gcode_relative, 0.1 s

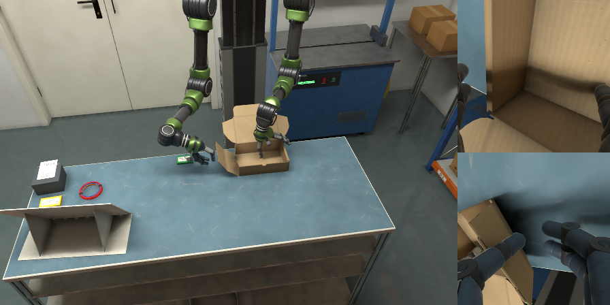R 461 -258 879, 2 54 -84, -35 -79 -51, 18, tips 0 -18 145, 12 17 146, -12 17 147. L 414 62 854, 2 48 -88, 2 -88 -48, 126, tips 0 75 145, 12 -74 146, -12 -74 146. Base. Camera 1649 -311 2055, -72 9 -69, 15 99 -3

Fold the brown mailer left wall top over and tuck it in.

T1 G91 G1 X1.3 Y12.9 Z0.9 A1.5 B-0.9 C1.0 S21.8
